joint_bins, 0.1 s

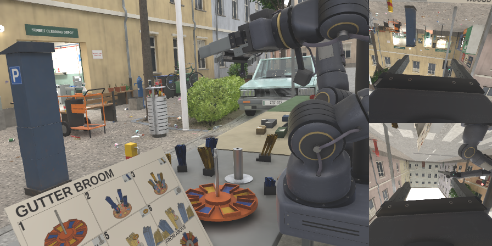R joints 40 13 31 92 48 96 66, 394 -160 485, -12 97 -21, -98 -15 -13, 110. L joints 12 -68 -19 130 24 52 120, 215 317 500, 97 -17 -19, 17 98 0, 110. Torso joints 568. Base. Camera -47 905 473, 52 -84 -18, -85 -52 -6

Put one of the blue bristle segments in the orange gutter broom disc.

124 129 125 121 111 123 132 236 128 128 128 128 128 128 128 255 128 128 128 128
